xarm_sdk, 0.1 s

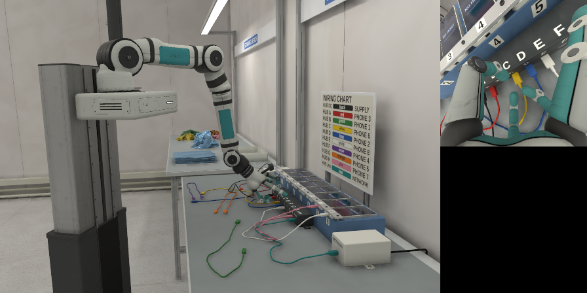R 483 462 900, 65 28 -71, -65 -28 -71, 34, tips 0 -25 133, 113 -37 129, 13 20 131, -15 21 133, -112 -36 130. Base. Camera 694 -1077 1366, -27 95 -16, 96 27 -3
arm.set_servo_cartesian([483.2, 461.9, 899.6, -135.0, -0.1, -66.3])
arm.set_gripper_position(182)
arm.move_thumb(0.0, -25.5, 132.8)
arm.move_index(112.8, -36.7, 129.0)
arm.move_middle(13.0, 20.0, 130.5)
arm.move_ring(-14.5, 20.9, 132.7)
arm.move_little(-112.1, -36.4, 129.7)
base.move(0.0, 0.0, 0.0)

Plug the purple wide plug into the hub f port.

arm.set_servo_cartesian([470.8, 456.6, 911.4, -135.0, -0.1, -66.4])
arm.set_gripper_position(183)
arm.move_thumb(0.0, -25.6, 132.7)
arm.move_index(112.9, -36.6, 128.9)
arm.move_middle(14.4, 20.3, 131.8)
arm.move_ring(-14.3, 21.3, 132.9)
arm.move_little(-112.4, -36.6, 129.4)
base.move(0.2, 0.1, 0.0)
